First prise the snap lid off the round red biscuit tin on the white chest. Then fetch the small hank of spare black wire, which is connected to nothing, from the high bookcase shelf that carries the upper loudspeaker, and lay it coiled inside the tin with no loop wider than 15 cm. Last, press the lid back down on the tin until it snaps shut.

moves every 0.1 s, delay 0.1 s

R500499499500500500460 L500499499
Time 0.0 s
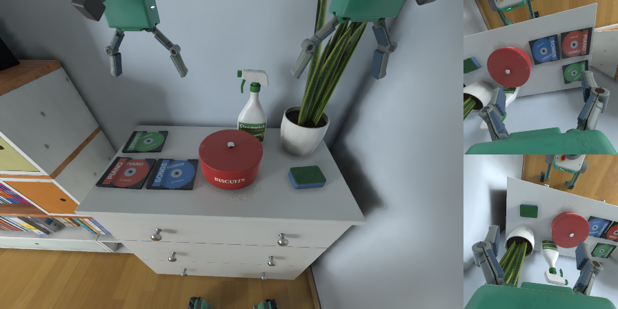C544 R545529329500600500400500500116e595459262 L458534343500600500400500500116e415463271 E501544

R496503501500500500460 L492502494500502500500
R489510505500500500460 L479508487500505500500
R481517508500500500460 L466514481500508500500
R475522511500500500460 L458518478500510500500
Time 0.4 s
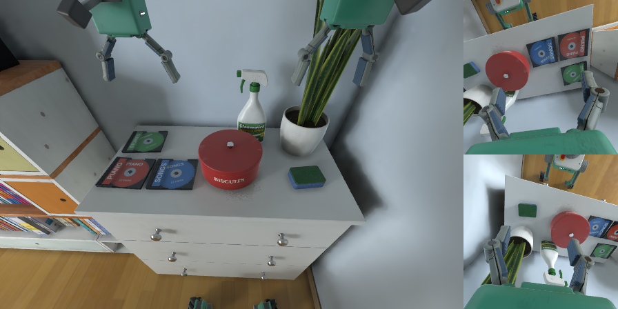C544 R540533331500600500400500500074e591460265 L451538339500600500400500507116e407463268 E501544

R473525512500500500467 L455519476500511500500
R474526512 L455519475500511500500e458508483
R475525512501500500500 L456519475500511500500e457511483
R475525513 L457519475500511500500
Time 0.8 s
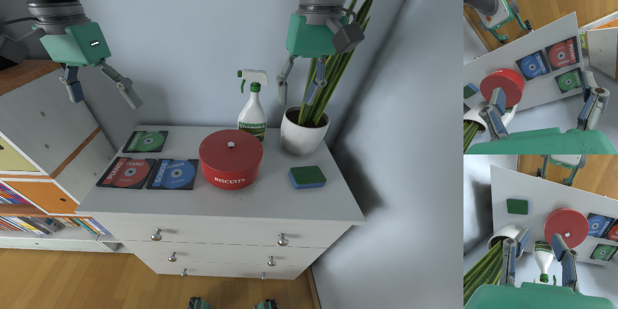C544 R530545336500600499400500500041e582464274 L433547328500600500403500523116e391465259 E501544

R475525513 L457519476500510500500
R475526512 L457519476500510501500
R476526512 L458519475500511501500e463519479
R477526513 L458518475500511501500e463522477
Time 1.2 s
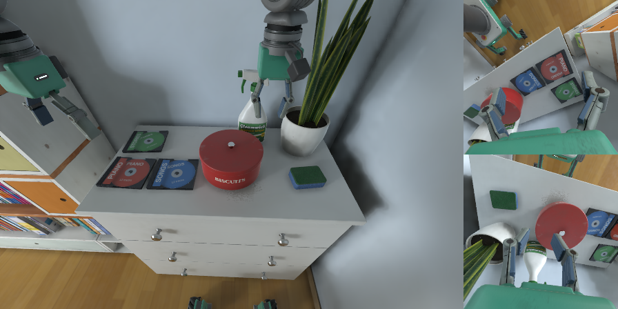C544 R519556342500600500400500500041e572470283 L415556318501600501407500538116e374472249 E501544

R478523512 L461517477499510501500e461529478
R480521510 L465515479499509501500e450550483
R482519509 L468514481500508501500e441574486
R482519509 L467514482500508501500e443592486
